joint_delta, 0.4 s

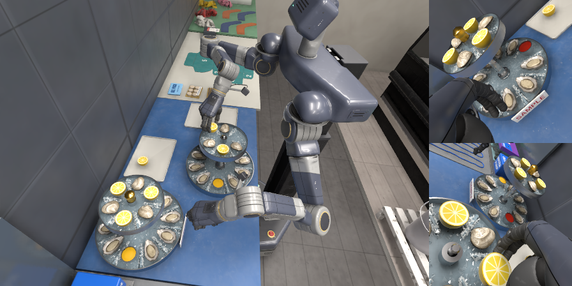R joints 33 87 -82 129 65 -73 49, 337 -2 246, 0 0 -100, 66 75 0, 41, tips 16 18 124, 24 74 125, 6 74 125, -10 43 56, -22 42 51. L joints 94 47 -62 109 67 -90 -23, 393 389 187, 0 0 -100, -94 34 0, 43, tips 15 -18 124, 24 -76 125, 6 -76 126, -10 -40 66, -21 -39 59. Torso joints 610. Base. Camera 442 713 910, -12 -67 -73, -99 10 6

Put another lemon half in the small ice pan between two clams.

R503468450501443518504486t500508499i499496500m500497499r500500500l500500500 L500500500500500500500501t500499500i500500500m500500500r500500500l500500500 B500500500
